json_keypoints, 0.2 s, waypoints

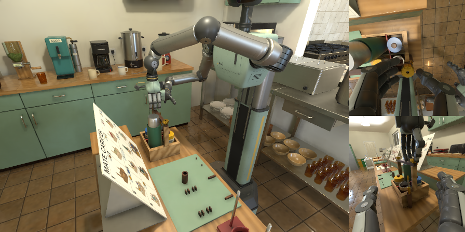R 449 -199 188, 50 87 -3, 87 -50 -1, 126, tips 0 -75 145, 23 74 147, 0 74 147, -23 74 147. L 547 -89 234, 0 0 -100, -20 -98 0, 39, tips 0 30 144, 23 -24 146, 0 -27 147, -23 -24 146. Base. Camera 851 810 682, -38 -79 -48, -90 43 0
{"right": {"points": [388.9, -302.4, 191.4, 385.6, -162.0, 188.3, 512.1, -235.1, 187.2], "thumb": [0.0, -75.3, 145.1], "index": [23.0, 73.6, 146.7], "middle": [0.0, 73.6, 146.7], "ring": [-23.0, 73.6, 146.7]}, "left": {"points": [546.7, -88.9, 354.4, 540.7, -118.2, 234.6, 552.4, -60.6, 234.3], "thumb": [0.0, 29.5, 144.3], "index": [23.0, -23.7, 146.0], "middle": [0.0, -26.9, 146.6], "ring": [-23.0, -23.6, 146.1]}, "base": [0.0, 0.0, 0.000]}

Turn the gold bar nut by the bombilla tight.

{"right": {"points": [389.2, -302.5, 192.1, 385.2, -162.1, 188.3, 512.1, -234.5, 187.5]}, "left": {"points": [545.9, -89.2, 354.0, 564.5, -111.3, 234.1, 527.7, -68.1, 233.9], "thumb": [0.0, 27.6, 145.4], "index": [23.0, -26.3, 146.2], "middle": [0.0, -26.4, 146.5], "ring": [-23.0, -25.7, 146.1]}, "base": [0.5, -0.5, 0.000]}
